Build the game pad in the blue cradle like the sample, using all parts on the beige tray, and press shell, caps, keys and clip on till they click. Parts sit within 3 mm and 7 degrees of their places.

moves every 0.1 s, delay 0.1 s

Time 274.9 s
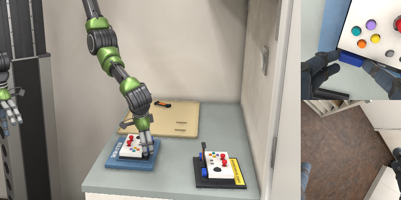C518 R376629570536582455552442437126t500425646i512574647m488574647e310570651 L497657584517598497489505599034t500526646i512474648m488475647e452565637

Lt500504500i500496499m500495500
Lt500504500m500497500
Li500499500
Lt500501500
Li500501500
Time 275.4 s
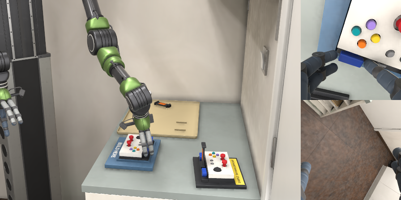C518 R376628570536582455552442437126t500425646i512574647m488574647e310570651 L497657584517598497489505599042t500530646i512471647m488472647e452565637

hold
L500499501
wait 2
L500487501
L499478500499500501500
L499478495494501504500
L499487489488501508500
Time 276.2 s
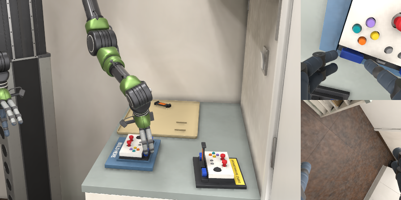C518 R376628570536582455552442437126t500425646i512574647m488574647e310570651 L497652583516599496489506599042t500530646i512471647m488472647e450567640

L500495484484502510500
L501500483484502510500
L501503488488501507500
L500506494
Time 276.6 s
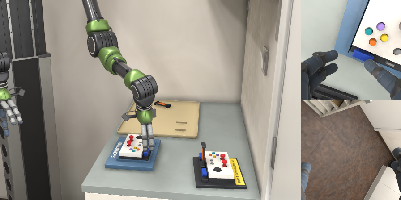C518 R376628570536582455552442437126t500425646i512574647m488574647e310570651 L497651578505598479490521597042t500530646i512471647m488472647e452568642

L499509499
L498511501
L498513502
L498515503
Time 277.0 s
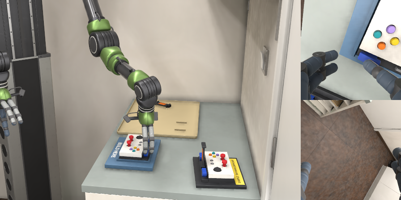C518 R376628570536582455552442437126t500425646i512574647m488574647e310570651 L497653576503597476489524596039t500527645i512471647m488472647e453567642

L499515502
L499517502t500505501
Lt500506502
Lt500508503
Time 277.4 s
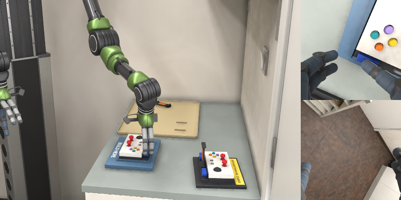C518 R376628571537581455552442437126t500425646i512574647m488574647e310570650 L497654578503597477489523597036t500524643i512471647m488472647e454566640

L499514499t500510504
Lt500512505
Lt500513505
Lt500514506
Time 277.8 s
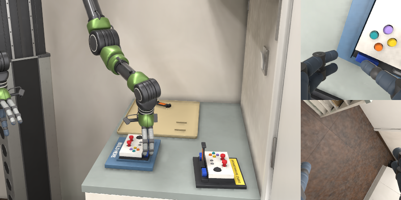C518 R376628571537581455552442437126t500425646i512574647m488574647e310570650 L497654577503597477489523597036t500524643i512471647m488472647e454566640

Lt500514505
Lt500515505
L499508500t500516505
L499494501t500516505
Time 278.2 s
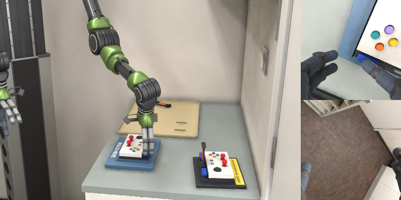C518 R376628571537581455552442437126t500425646i512574647m488574647e310570650 L497654577503597477489523597038t500526644i512471647m488472647e454566640

L499485510499501501500t500516504
L500482525499503501500t500514502
L503482543500505500500t500502499
L503486560501507500500t500492497
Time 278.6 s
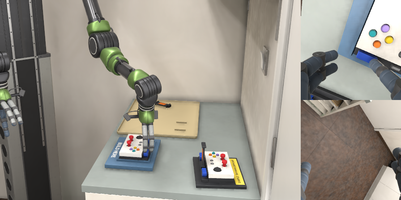C518 R377629569536582455552442437126t500425646i512574647m488574647e310570650 L497650580502597477491523597054t500542649i512471647m488472647e450571649

L504490570502508500500t500489497
L505493575503509500500
L507496577503509500500t500495499
L507497578504510499500
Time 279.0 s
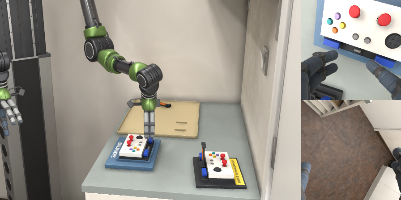C518 R376628570536582455552442437126t500425646i512574647m488574647e310570651 L499646604500598479500521598043t500532646i512471647m488472647e442578666

L506498578504510499500
L506498578504510499500
L506499579504510499500
L506499579504510499500
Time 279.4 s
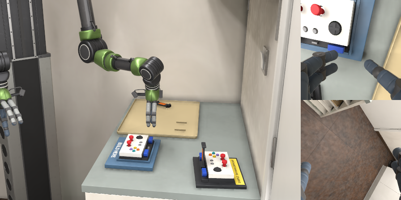C518 R376628570536582455552442437126t500425646i512574647m488574647e310570650 L502645631498598483512518598042t500530646i512471647m488472647e433582679

L506500579504510499500
L506501578504510499500
L506502578504510499500
L506502578504511498500
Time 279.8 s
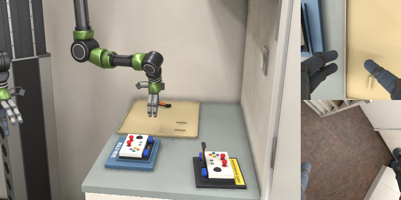C518 R376628570536582455552442437126t500425646i512574647m488574647e310570650 L505645658496599487524514596042t500530646i512471647m488472647e423582685

L506502579504511498500
L506503579504510498500
L507504579504510498500
L507505578504510498500
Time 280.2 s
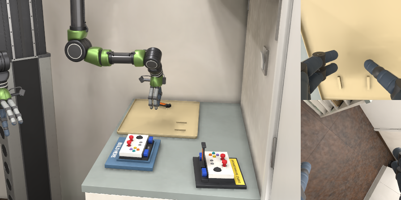C518 R376628570536582455552442437126t500425646i512574647m488574647e310570650 L507646686496599490536510593042t500530646i512471647m488472647e418582685

L507506578504510498500
L507507578504510498500
L507508578504510498500
L507509577504510498500
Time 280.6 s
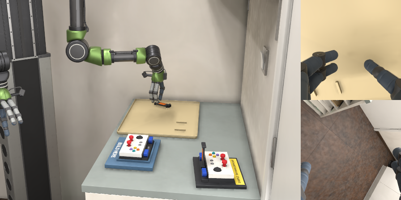C518 R376628570536582455552442437126t500425646i512574647m488574647e310570650 L510648712497600494547506588042t500530646i512471647m488472647e420582683

L507511575504509497500
L507513570504509497500
L506516560503507498500
L505518546502505498500
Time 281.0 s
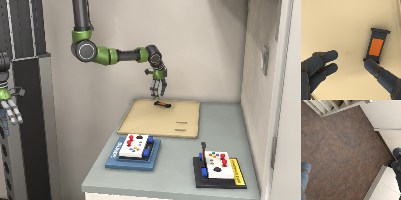C518 R376628570536582455552442437126t500425646i512574647m488574647e310570650 L512652738499600498557502582042t500530646i512471647m488472647e428582686

L503516530
L501510516501502499500
L500504506
hold
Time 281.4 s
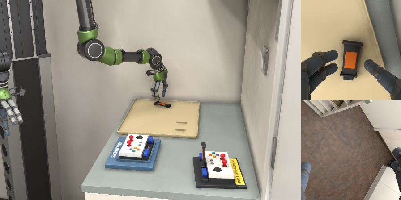C518 R376628570536582455552442437126t500425646i512574647m488574647e310570650 L514657748500600499560501580042t500530646i512471647m488472647e432582689

hold
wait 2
L500500499
L500500498
hold
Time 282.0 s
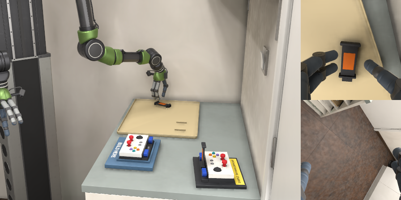C518 R376628570536582455552442437126t500425646i512574647m488574647e310570650 L514657748500600500560500580042t500530646i512471647m488472647e432582689

hold
hold
L498501500
L498504499
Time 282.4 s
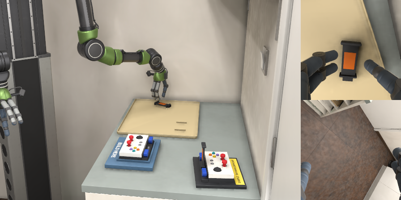C518 R376628570536582455552442437126t500425646i512574647m488574647e310570650 L514658748500600500560500580042t500530646i512471647m488472647e432582689

L497508499
L498512499
L499515500
L500517500
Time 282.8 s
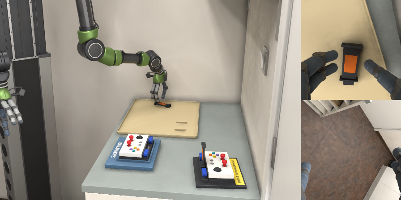C518 R376628570536582455552442437126t500425646i512574647m488574647e310570650 L513661747500600500560500580042t500530646i512471647m488472647e433582689

L500515500
L499512500
L499508500
L499506500
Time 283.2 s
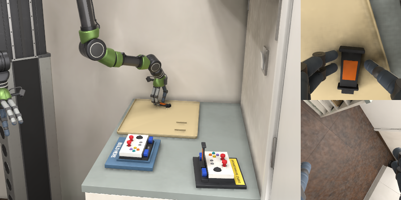C518 R376628570536582455552442437126t500425646i512574647m488574647e310570650 L513666748500600500560500580042t500530646i512471647m488472647e434581690

hold
L499502499
Lm500499500
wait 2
Lt500495500i500505500m500505500
hold
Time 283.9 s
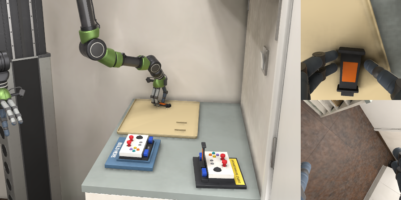C518 R376628570536582455552442437126t500425646i512574647m488574647e310570650 L513667748500600500560500580041t500530646i512471647m488472647e434581690

Lt500495500
Lt500495500i500505500m500505500
Lt500492498i500505499m500505499
Lt500479492i500516495m500516495
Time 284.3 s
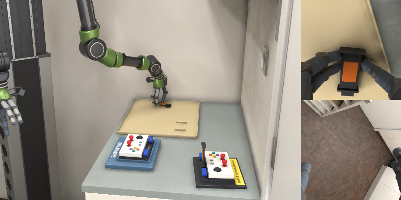C518 R376628570536582455552442437126t500425646i512574647m488574647e310570650 L513667748500600500560500580030t500524645i512477646m488477647e434581690

Lt500475489i500519493m500519493
Lt500479491i500517494m500517494
L499495500t500481493
L499484500
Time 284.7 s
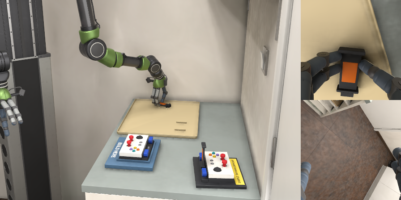C518 R376628570536582455552442437126t500425646i512574647m488574647e310570650 L513667747500600500560500580026t500521644i512478646m488478646e434581690

L502470497501501500500m500518494
L505461492502503501500
L512456481504509502500
L521456467508516504500
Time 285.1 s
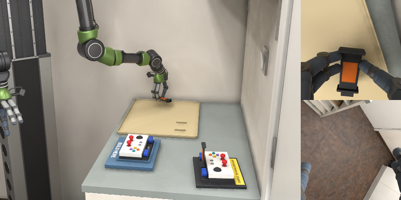C518 R376628570536582455552442437126t500425646i512574647m488574647e310570650 L515655745499600502563499578026t500521644i512478646m488478646e431582688

L528459452512523506500
L532465441516529507500
L532471433519532506500
L529477429521533505500
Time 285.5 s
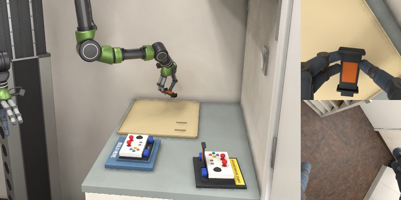C518 R376628570536582455552442437126t500425646i512574647m488574647e310570650 L525642727495598521584493553026t500521644i512478646m488478646e429582686

L525481425522534503500
L520484423523534501500
L515487421524535500500
L510490421524534498500
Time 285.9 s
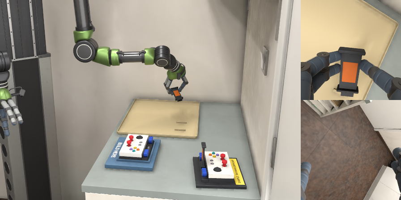C518 R376628570536582455552442437126t500425646i512574647m488574647e310570650 L533636701507588547598486512026t500521644i512478646m488478646e427582684

L505492420524534496500
L500494420523534495500
L495496420523534493500t500482494m500517495
L490498421522534492500
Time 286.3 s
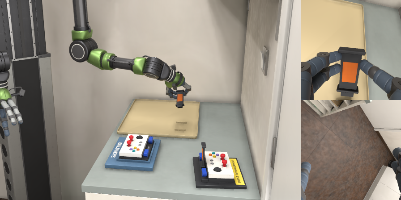C518 R376628570536582455552442437126t500425646i512574647m488574647e310570650 L534633674534570563593483468026t500521644i512478646m488478646e424582685

L485500422521534490500
L480501424520535489500
L475503425519535488500t500483494i500514496m500515495
L471504427518535487500t500484494
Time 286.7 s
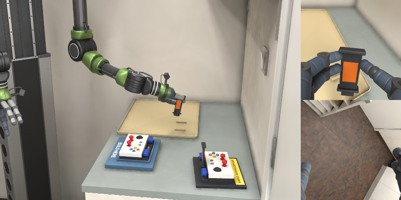C518 R376628570536582455552442437126t500425646i512574647m488574647e310570650 L529632647567548557570485430026t500522644i512479646m488478646e423582687

L467505429517535486500t500485495i500513496m500514495
L463507432515535486500
L459509436513535485500
L455512439511535485500t500486495
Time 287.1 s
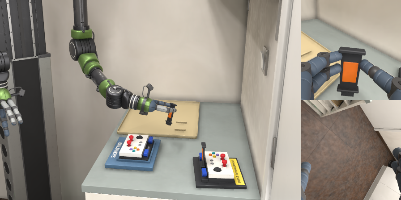C518 R376628570536582455552442437126t500425646i512574647m488574647e310570650 L517633622592525531533492406027t500522644i512478646m488479646e423582689

L454515444509534485500i500512496
L454517450507532487500
L460520459505526489500
L468523470503519492500
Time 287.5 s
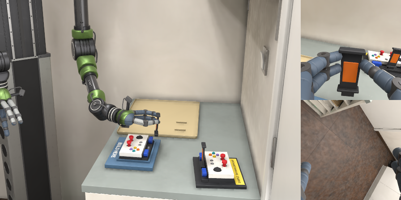C518 R376628570536582455552442437126t500425646i512574647m488574647e310570650 L501638603600507496496499400027t500522644i512479646m488479646e424582688

L479521481501512495500
hold
hold
L499502500
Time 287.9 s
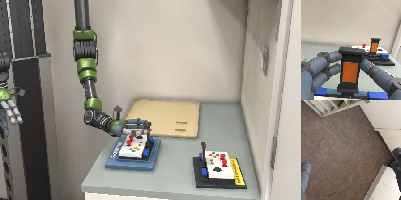C518 R376628570536582455552442437126t500425646i512574647m488574647e310570650 L496643598599502485485500401027t500522644i512479646m488479646e426582683

hold
L500500501
hold
hold
hold
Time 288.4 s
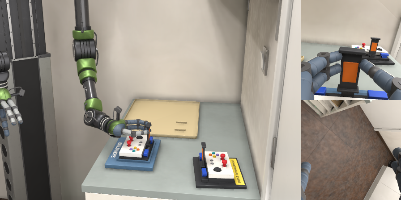C518 R376628570536582455552442437126t500425646i512574647m488574647e310570650 L496643598599502485485500401027t500522644i512479646m488479646e426582683

L500500502
hold
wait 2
L500500501500499500500
L501501500500498500500
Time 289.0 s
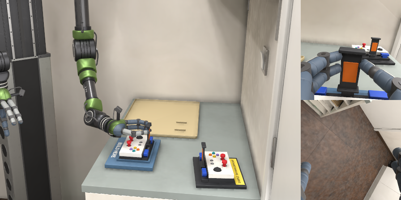C518 R376628570536582455552442437126t500425646i512574647m488574647e310570650 L496644598599503486486500401027t500522644i512479646m488479646e426582683

L501502500
L501503500
L500504500
L500504501
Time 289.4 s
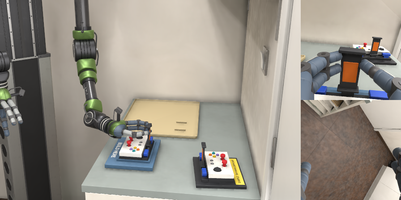C518 R376628570536582455552442437126t500425646i512574647m488574647e310570650 L497645598599503487487500401027t500522644i512479646m488479646e426582681

L499504501
L499504501
L500504500
L500503500
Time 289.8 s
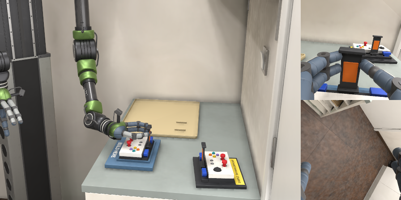C518 R376628570536582455552442437126t500425646i512574647m488574647e310570650 L496646598599503487487500401027t500522644i512479646m488479646e427582680

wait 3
L500500501
hold
Lt500476490i500520492m500521491
Lt500469485i500526489m500527488
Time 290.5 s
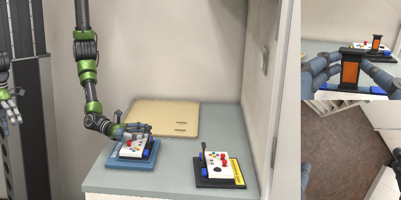C518 R376628570536582455552442437126t500425646i512574647m488574647e310570650 L497647598599503487487500401027t500522644i512479646m488479646e427582679

L499501500t500468484i500527489
L499504500i500527489m500527488
L499506500m500528488
L500508501
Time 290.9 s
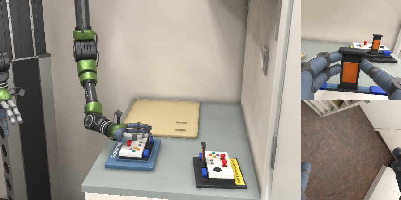C518 R376628570536582455552442437126t500425646i512574647m488574647e310570650 L496647598599502487487500401025t500521644i512479646m488479646e427582677

L500510501500500501500
L501511501
L501512502t500467483i500526489m500527489
hold
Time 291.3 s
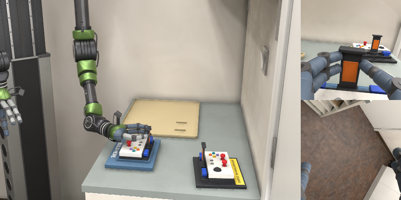C518 R376628570537581455552442437126t500425646i512574647m488574647e310570650 L496648598599501487487499401025t500521644i512479646m488479646e428581675

hold
L501510502
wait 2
L500505501500500501500t500483493i500514495m500514495
L500501501500500500500t500501500i500501500m500501500
L500500501t500501500i500499500m500499500
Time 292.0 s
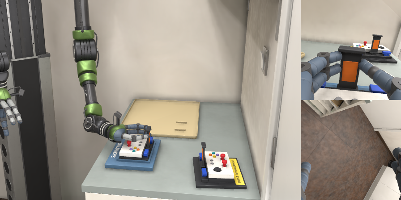C518 R376628570537581455552442437126t500425646i512574647m488574647e310570650 L496648598599500487487499401026t500521644i512478646m488478646e428582675

Lt500503500i500498500m500498500
Lt500503500i500497500m500497500
Lt500509501i500492500m500492500
Lt500512501i500488500m500488500
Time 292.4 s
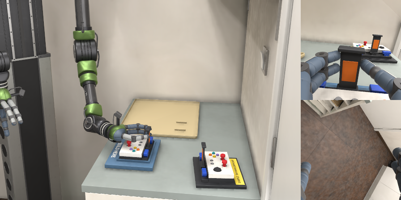C518 R376628570536582455552442437126t500425646i512574647m488574647e310570650 L496648598599501487487500401033t500525644i512475646m488475646e428582676

L499499501i500490500m500490500
L494499501
L488499502t500503500
L479498503
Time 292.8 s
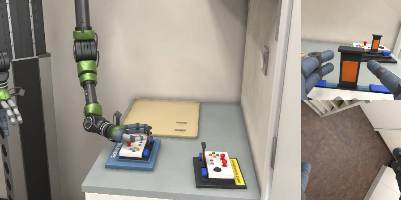C518 R376628570536582455552442437126t500425646i512574647m488574647e310570650 L495648598599501487487499401054t500536645i512465646m488465646e427582677

L471494504
L463482505
L457470506
L455462506
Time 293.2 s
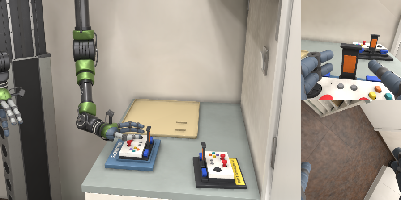C518 R376628570536582455552442437126t500425646i512574647m488574647e310570650 L485644599599501487487499401055t500537645i512464646m488464646e425582685

L457462506
L466469505
L476478503
L487488501
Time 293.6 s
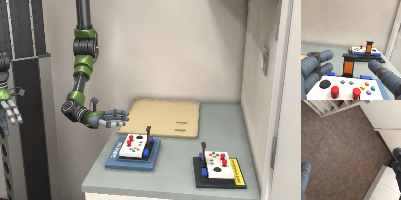C518 R376628570536582455552442437126t500425646i512574647m488574647e310570650 L471632601599501487487499401055t500537645i512464646m488464646e427581696

hold
L498498500
hold
hold
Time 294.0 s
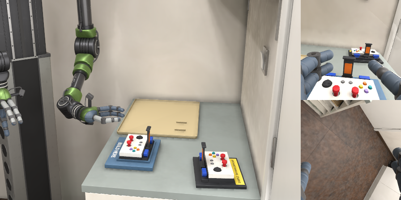C518 R376628570536582455552442437126t500425646i512574647m488574647e310570650 L469630601599501487487499401055t500537645i512464646m488464646e427581696

hold
hold
hold
hold
